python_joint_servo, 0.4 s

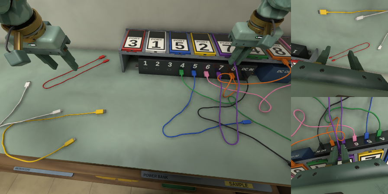R joints 112 42 -89 83 126 -111 77, 621 -262 942, 13 0 -99, 0 100 0, 11. L joints 115 63 -84 120 126 -113 94, 503 282 971, 26 0 -97, 0 100 0, 55. Torso joints 204. Base. Head 6 52. Camera 203 7 1230, 62 6 -78, 10 -100 0
right.servo_j([1.956, 0.734, -1.558, 1.451, 2.193, -1.932, 1.341])
right.gripper.move(0.011)
left.servo_j([2.005, 1.098, -1.469, 2.088, 2.198, -1.971, 1.637])
left.gripper.move(0.055)
torso.move(0.204)
base.move(0.000, 0.000, 0.000)
head.move(0.098, 0.900)

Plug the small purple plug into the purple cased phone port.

right.servo_j([1.934, 0.699, -1.538, 1.378, 2.145, -1.902, 1.288])
right.gripper.move(0.000)
left.servo_j([2.003, 1.096, -1.469, 2.084, 2.196, -1.970, 1.634])
base.move(0.000, 0.000, -0.001)
head.move(0.101, 0.901)
